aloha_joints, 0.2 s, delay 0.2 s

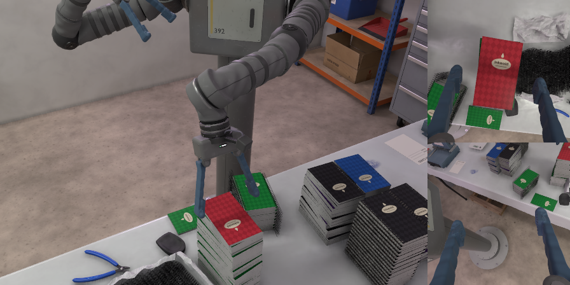R joints 46 58 5 138 -95 115 -35, 306 -192 448, 15 72 -68, 96 -26 -6, 124. L joints 92 -4 -89 26 -141 103 38, 770 98 248, 26 22 -94, 64 -77 0, 124. Camera 1462 204 934, -79 -16 -60, -20 98 1
[1.607, -0.071, -1.554, 0.457, -2.457, 1.803, 0.664, 1.00, 0.805, 1.017, 0.085, 2.417, -1.664, 2.016, -0.605, 1.00]

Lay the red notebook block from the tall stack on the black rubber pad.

[1.580, -0.092, -1.546, 0.390, -2.453, 1.754, 0.650, 0.87, 0.804, 1.017, 0.084, 2.416, -1.665, 2.015, -0.605, 1.00]
